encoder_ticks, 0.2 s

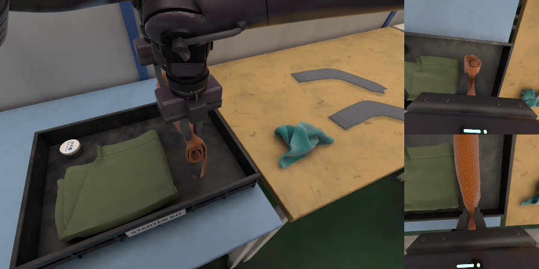R joints 135 8 -109 99 -71 40 -23, 422 23 200, 3 0 -100, 41 -91 1, 14. L joints 126 2 -136 57 -74 53 -18, 611 103 200, 0 -1 -100, 39 -92 1, 14. Torso joints 637. Base. Head 0 49. Camera 134 0 525, 66 0 -76, 0 -100 0
3580,2138,810,3177,1242,2502,1785,14,3486,2067,505,2700,1208,2655,1838,14,637,0,0,2048,2048,2603

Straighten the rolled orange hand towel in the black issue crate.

3581,2141,812,3173,1241,2508,1781,12,3493,2061,491,2699,1210,2667,1837,12,637,0,0,2048,2049,2603
